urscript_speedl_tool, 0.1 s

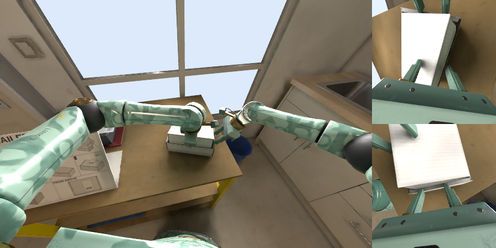R 154 501 385, -50 86 8, 16 0 99, 50. L 29 467 359, 5 94 33, -16 34 -93, 61. Base. Camera 1387, 0 72 69, 100 0 0

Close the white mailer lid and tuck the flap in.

speedl(in_tool([0.000, 0.000, 0.000, 0.00, 0.00, 0.00]), a=5) # right
rq_move(139) # right
speedl(in_tool([0.003, 0.005, -0.005, -0.10, 0.04, -0.01]), a=5) # left
rq_move(116) # left
set_base([0.000, 0.000, 0.00])
